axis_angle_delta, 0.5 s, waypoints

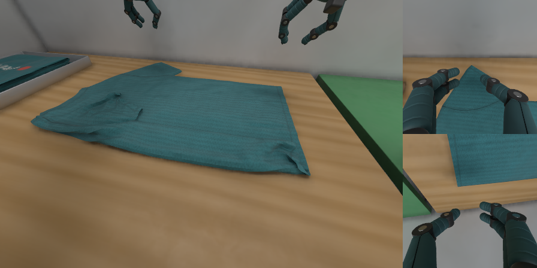R 690 -4 167, 45 20 -87, -21 97 11, 36, tips 0 -27 145, 12 26 147, -12 26 146. L 702 497 169, 52 24 -82, 21 -97 -15, 38, tips 0 28 145, 12 -27 146, -12 -27 146. Base. Head 25 45. Camera 182 34 249, 64 30 -71, 42 -91 0

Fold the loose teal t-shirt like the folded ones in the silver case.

right position: 0.0 0.0 -10.3; rotation: 0.18 0.98 0.03 0.9; thumb: 0.0 0.0 0.0; index: 0.0 0.0 0.0; middle: 0.0 0.0 0.0
left position: 0.1 0.0 -10.3; rotation: -0.12 0.99 0.06 1.0; gripper: 3.8; thumb: 0.0 0.0 0.0; index: 0.0 0.0 0.0; middle: 0.0 0.0 0.0
base: 0.0 0.0 0.0
